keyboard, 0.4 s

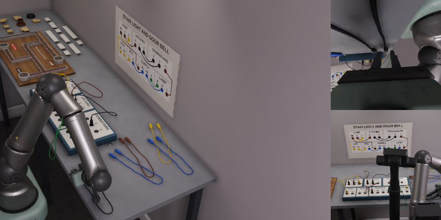R -244 1142 1114, -49 53 69, -82 0 -58, 25. Base. Camera 1168, 5 59 80, 100 -9 0

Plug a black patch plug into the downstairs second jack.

> a1 f8 w2
